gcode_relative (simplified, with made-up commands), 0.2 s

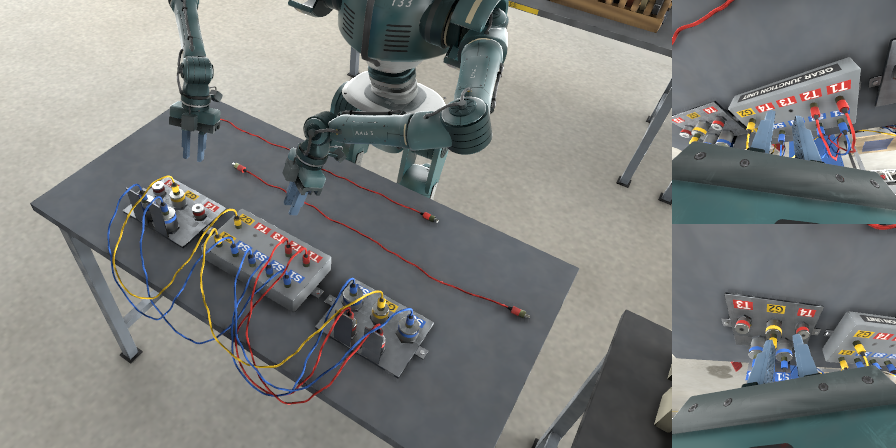R 472 -287 136, 35 7 -94, -36 93 -6, 26. L 471 16 137, 32 -17 -93, 56 83 5, 26. Base. Camera 1171 571 1069, -57 -35 -74, -55 83 3

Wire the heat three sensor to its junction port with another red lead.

T1 G91 G1 X-13.3 Y6.6 Z11.0 A-2.8 B7.6 C7.2 S25.8
T2 G91 G1 X-12.8 Y53.2 Z8.6 A4.4 B6.6 C-5.8 S25.5
